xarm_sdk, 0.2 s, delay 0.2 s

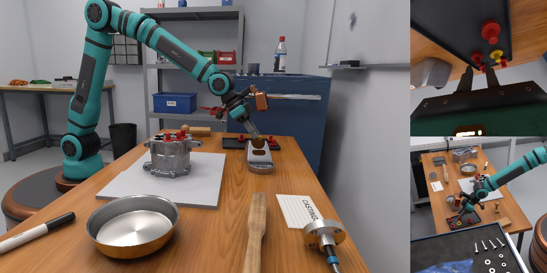R 877 -133 50, 59 -9 -80, 16 99 0, 27. Camera 834 -1044 287, -15 95 -27, 99 16 1
arm.set_servo_cartesian([876.6, -133.2, 50.1, 180.0, 36.7, 170.9])
arm.set_gripper_position(211)

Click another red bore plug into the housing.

arm.set_servo_cartesian([879.0, -133.9, 37.7, 180.0, 36.7, 170.9])
arm.set_gripper_position(2)
